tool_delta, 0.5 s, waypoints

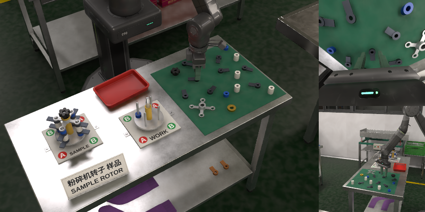R 115 1054 1153, 0 100 0, 0 0 -100, 37. Base. Camera 1802, -2 73 68, 100 3 0

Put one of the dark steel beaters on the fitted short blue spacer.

R500501520
